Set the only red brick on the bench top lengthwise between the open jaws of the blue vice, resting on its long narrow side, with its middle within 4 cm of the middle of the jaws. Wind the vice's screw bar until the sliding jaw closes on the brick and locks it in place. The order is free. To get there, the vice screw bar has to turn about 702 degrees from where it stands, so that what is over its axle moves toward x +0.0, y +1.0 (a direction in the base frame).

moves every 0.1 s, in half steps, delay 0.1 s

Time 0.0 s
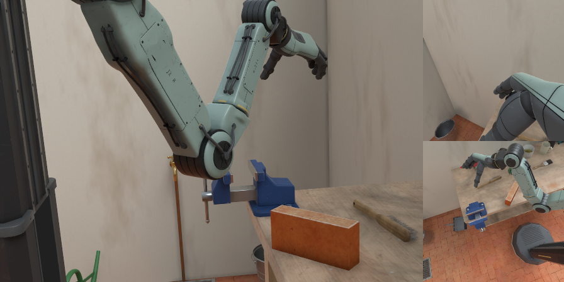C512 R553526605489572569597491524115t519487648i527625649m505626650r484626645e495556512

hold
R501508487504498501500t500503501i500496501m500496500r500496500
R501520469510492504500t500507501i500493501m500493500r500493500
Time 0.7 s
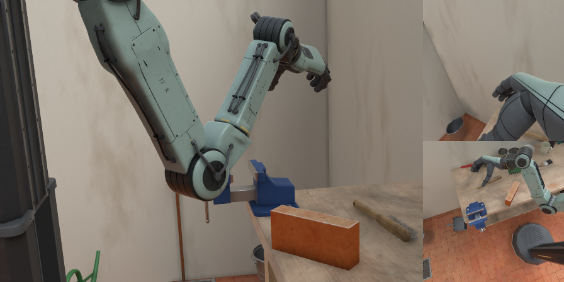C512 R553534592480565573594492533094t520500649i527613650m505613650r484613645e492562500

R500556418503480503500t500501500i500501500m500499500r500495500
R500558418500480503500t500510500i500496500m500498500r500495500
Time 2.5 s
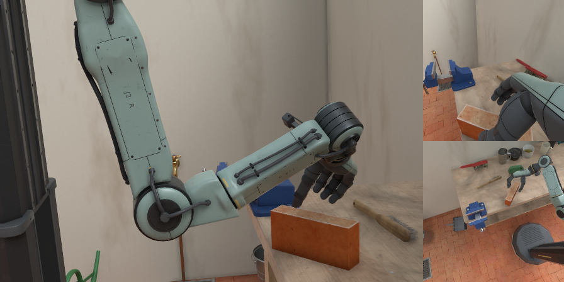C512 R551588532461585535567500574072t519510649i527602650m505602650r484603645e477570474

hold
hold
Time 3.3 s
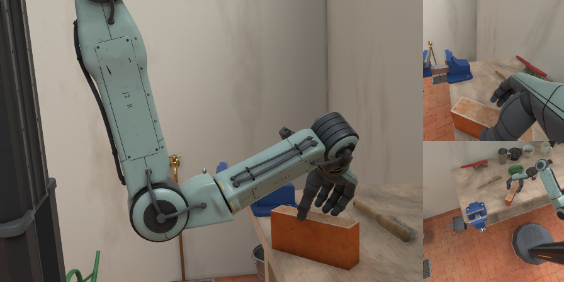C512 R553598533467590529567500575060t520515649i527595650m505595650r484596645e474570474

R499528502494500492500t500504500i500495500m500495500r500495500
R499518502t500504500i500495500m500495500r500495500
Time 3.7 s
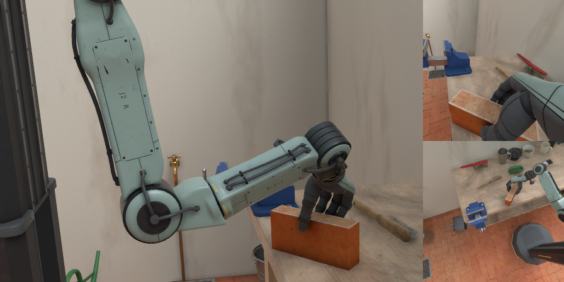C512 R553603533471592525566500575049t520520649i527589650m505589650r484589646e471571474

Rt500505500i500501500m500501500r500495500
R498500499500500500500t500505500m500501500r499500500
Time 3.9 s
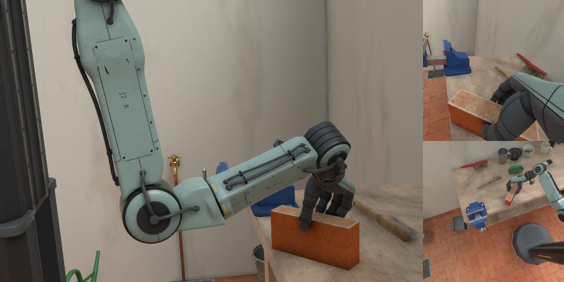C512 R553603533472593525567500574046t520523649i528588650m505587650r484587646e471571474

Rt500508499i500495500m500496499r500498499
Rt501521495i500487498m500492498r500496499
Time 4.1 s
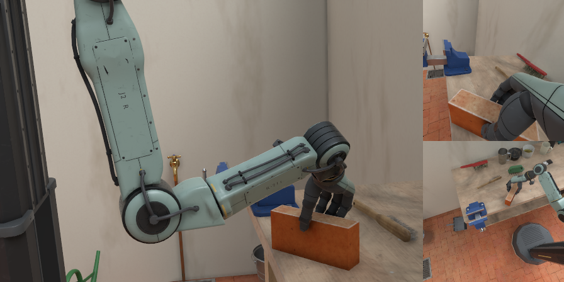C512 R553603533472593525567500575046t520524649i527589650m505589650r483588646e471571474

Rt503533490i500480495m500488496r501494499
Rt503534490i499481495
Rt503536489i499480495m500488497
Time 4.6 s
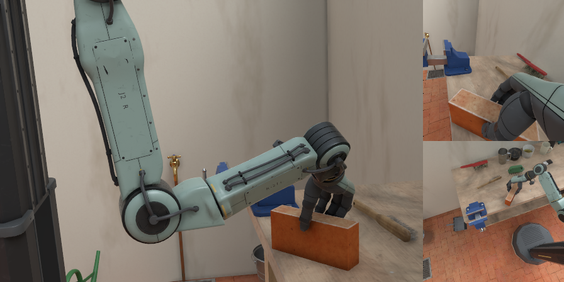C512 R553603533472593525567500575042t520525649i527586650m505586650r484586645e471571474

Rr500495499
hold
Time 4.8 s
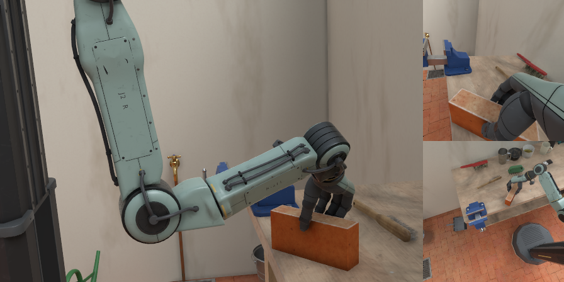C512 R553603533472593525567500575042t520525649i527586650m505586650r484586645e471571474

R502494501
R502482501
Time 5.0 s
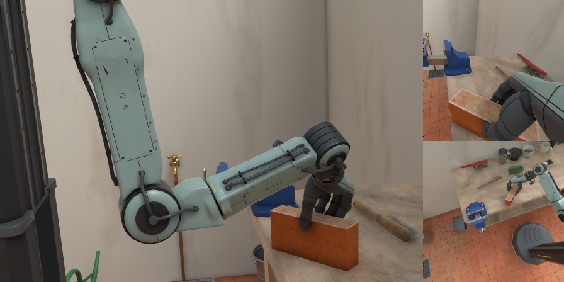C512 R553603533472593525567500575042t520525649i527586650m505586650r484585645e471571474

R502462504500504500500
R499436507501510498500
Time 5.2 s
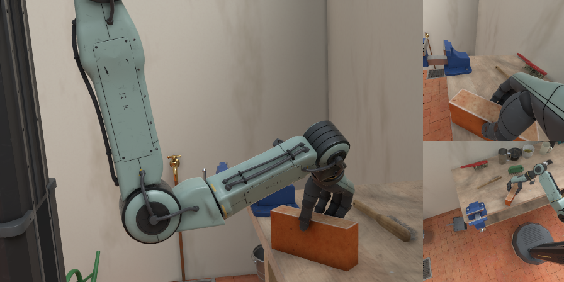C512 R553602533471593525567501574042t520525649i527586650m505586650r484585645e471571474

R493412515501516498500
R487388524501518498500
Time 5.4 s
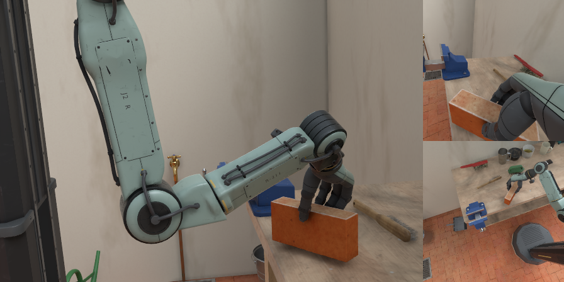C512 R553596535473593526571500571042t519525649i527586650m505586650r483586646e471571474

R481388540501518498500
R477402554500520500500
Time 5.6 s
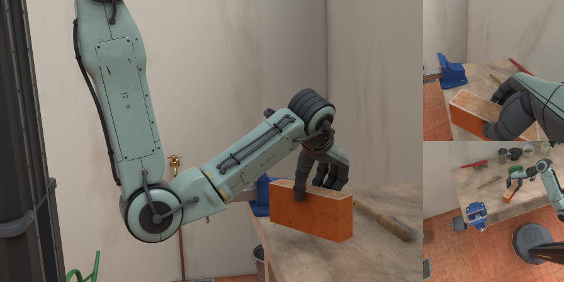C512 R552588537475593528574500567042t519525649i527586650m504586650r483586646e471571474

R471424567500520500500
R467434577500520500500
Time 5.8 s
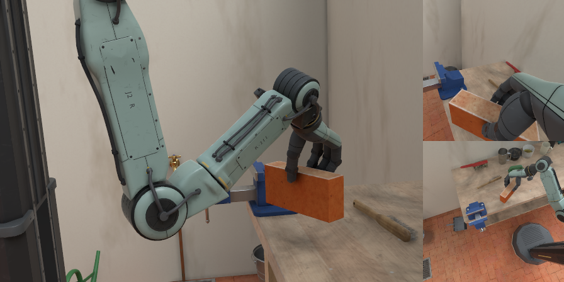C512 R549578543477593529579500561042t519525649i527586650m504586650r483586646e472570476

R463448582502520501500
R462456586503520500500
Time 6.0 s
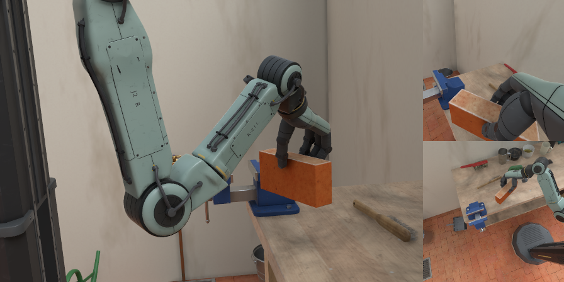C512 R545571554480593531585501553042t519525649i527586650m504586650r483586646e474570479

R461464588501520498500
R461470588501520498500
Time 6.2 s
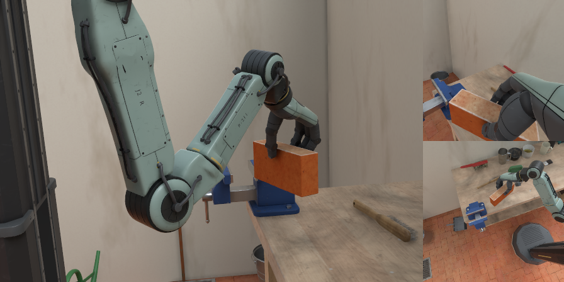C512 R541568564483593532589500546042t519525649i527586650m504586650r483586646e474570482

R461476588503520500500
R458480588502520501500
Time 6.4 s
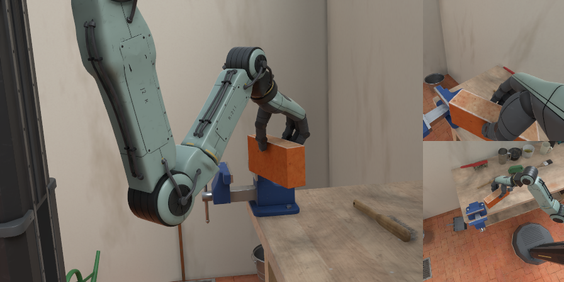C512 R536567574485593534592500539042t519525649i527586650m504586650r483586646e475569486

R458484588502520501500
R459486589501520498500
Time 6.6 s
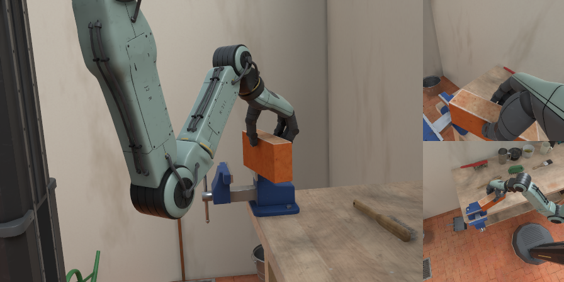C512 R533566582487593534594500534042t519525649i527586650m504586650r483586646e475568492

R461488588501518498500
R459490589503518500500
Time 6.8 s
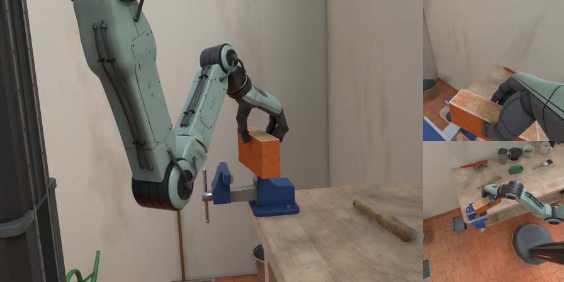C512 R528566595491593536597500525042t519525649i527586650m504586650r483586646e475567498

R460492582502520501500
R464492575500518500500
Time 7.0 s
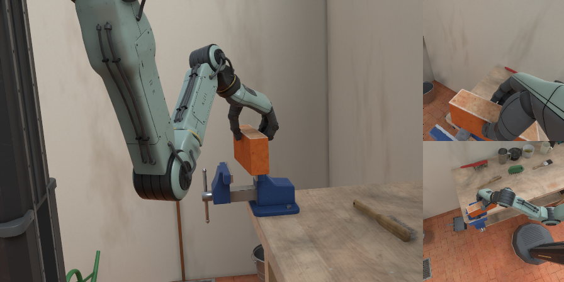C512 R524567602493593536598500520042t519525649i527586650m504586650r483586646e474564505

R473490559501514498500
R479490543503510500500
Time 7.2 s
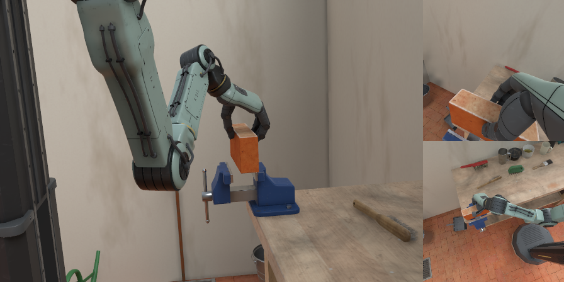C512 R520568613496593536599500511042t519525649i527586650m504586650r484586646e473562513

R487488521502506501500
hold
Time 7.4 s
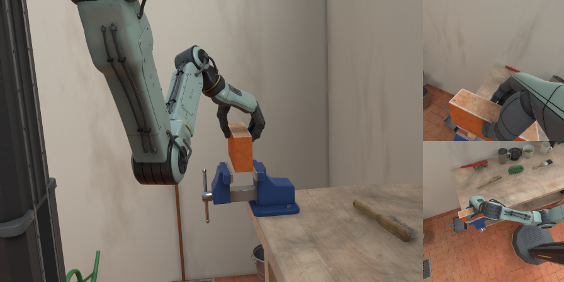C512 R518568618497593537600500508042t519525649i527586650m505586650r484586646e472560517

hold
R501484493
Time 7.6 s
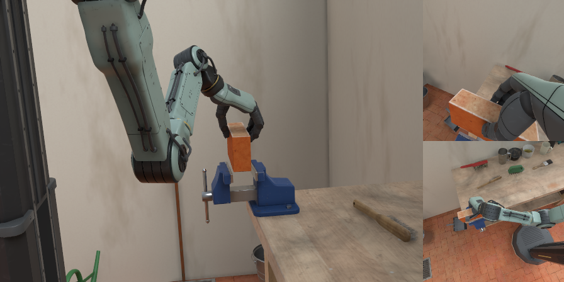C512 R518568618497593537600500507042t519525649i526586650m504586650r484586646e472559518

hold
R500494497501498498500
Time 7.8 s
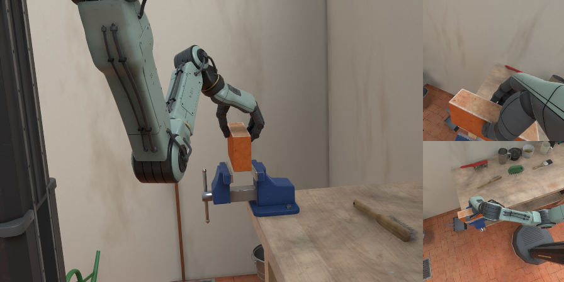C512 R518568618497593537600500507042t519525649i526586650m504586650r484586646e472559518

R503506497500496497500
R502520494498496499500
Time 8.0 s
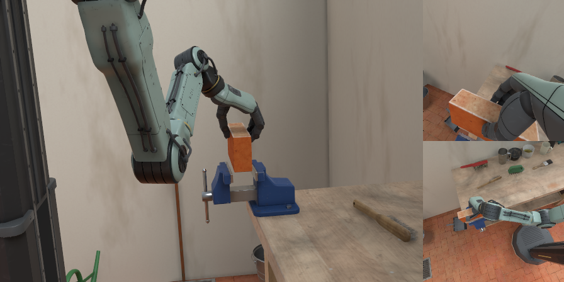C512 R518569619497593537600500508042t519525649i526586650m504586650r484586646e472559518

R501528493
R498536493
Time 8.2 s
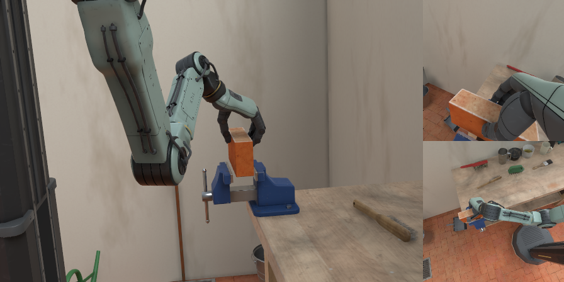C512 R518573619497593536600499510042t519525649i526586650m504586650r484586646e472560516

R498536496
R498532496
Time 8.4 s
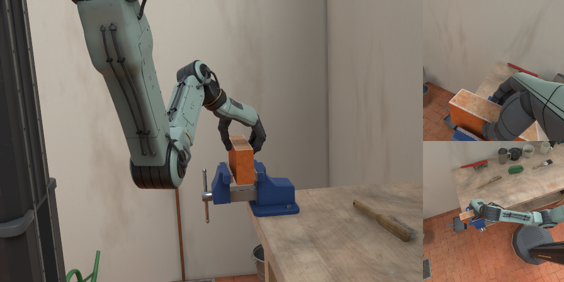C512 R518579619497593536600500510042t519525649i526586650m504586650r484586646e471561514

R497524495
R498514493
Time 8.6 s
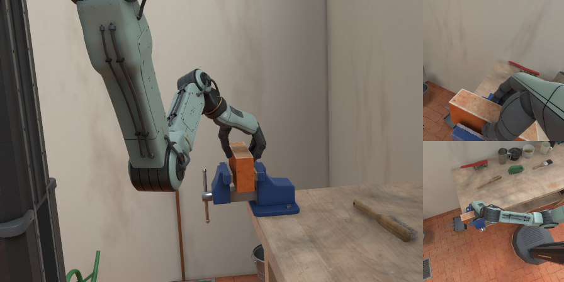C512 R518584619497593536600500510042t519525649i526586650m504586650r484586646e471562512

R500506494
R500500494
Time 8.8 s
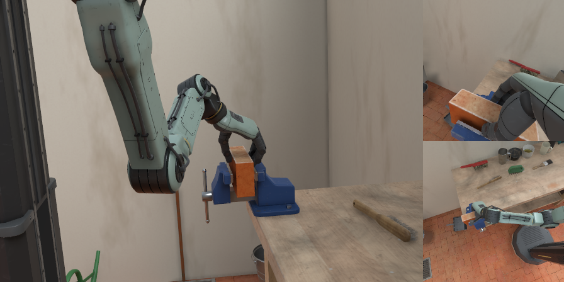C512 R518587619497593536600499510042t519525649i526586650m504586650r484586646e471563511

R498494496
R498494496
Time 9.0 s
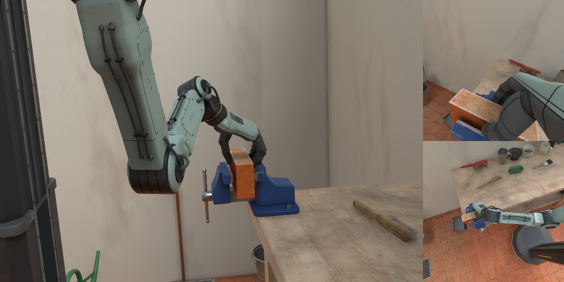C512 R518587619497593537600499510042t519525649i526586650m505586650r484585645e471563511

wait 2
R500502497t502526494i500486497m501492498r500497499
R500500497t500508499i500496499m500498499r500499500
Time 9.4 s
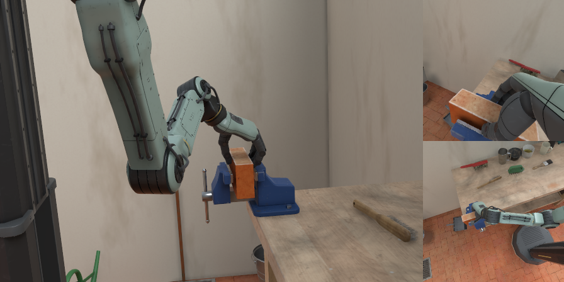C512 R518587619497593537600499510042t520525649i526586650m505586650r484585645e470563511

Rt500499500i500501500m500501500r500501500
hold
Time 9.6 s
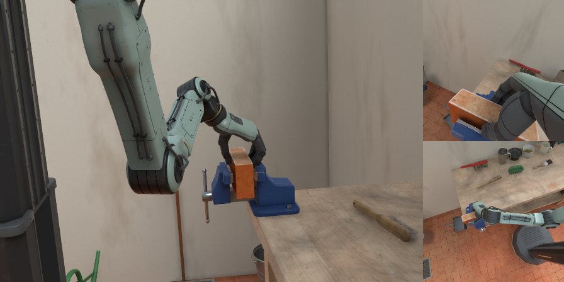C512 R518587619497593537600499510043t520524649i526586650m505586650r484585645e470563511

Ri500501500m500501500r500502500
R500498497t500500499i500501500m500501500r500502500
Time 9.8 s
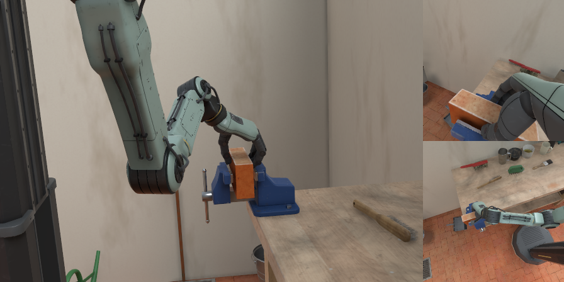C512 R518587619497593537600499510045t520522649i526587650m505587650r484585645e471563511

R500492497t500498500i500504500m500504500r500505500
R497486497t500494500i500507500m500506500r500507500
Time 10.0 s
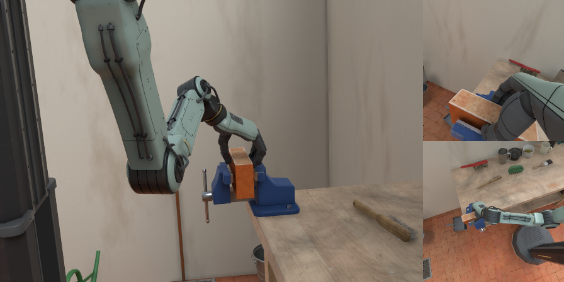C512 R518587618497593537600499510047t520522649i526588650m505588650r484587645e471563511

R494476498498498499500t500492500i500509500m500508500r500509500
R493468496494496495500t500492500i501510500m501509500r500510500
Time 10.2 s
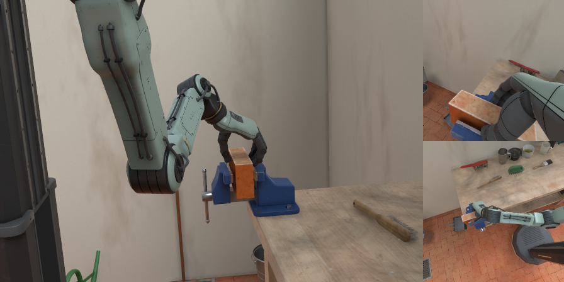C512 R518585618497593537600499510052t519520649i526592650m504591650r484591645e471563511

R484460494482490481500t500494500m501507500r500508500
R475454492470484471500t500497500i500503500
